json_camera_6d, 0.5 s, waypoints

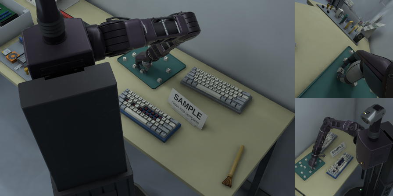R -23 -128 1735, 3 64 76, -77 -47 42, 11, tips 13 23 104, 13 56 105, 6 36 62, -8 34 55, -17 32 50. Base. Camera 1260, -2 -64 -76
{"arm": {"position": [-0.023, -0.128, 1.735], "rotation": [-0.634, 0.602, -0.486, -0.773, -0.472, 0.424], "gripper": 0.011, "thumb": [0.013, 0.023, 0.104], "index": [0.013, 0.056, 0.105], "middle": [0.006, 0.036, 0.062], "ring": [-0.008, 0.034, 0.055], "little": [-0.017, 0.032, 0.050]}, "base": [0.000, 0.000, 0.000]}

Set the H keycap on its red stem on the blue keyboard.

{"arm": {"position": [-0.023, -0.128, 1.734], "rotation": [-0.637, 0.600, -0.484, -0.771, -0.474, 0.426], "gripper": 0.004, "thumb": [0.013, 0.028, 0.104], "index": [0.014, 0.048, 0.105], "middle": [0.006, 0.036, 0.061], "ring": [-0.008, 0.034, 0.055], "little": [-0.018, 0.032, 0.049]}, "base": [0.000, 0.000, -0.001]}
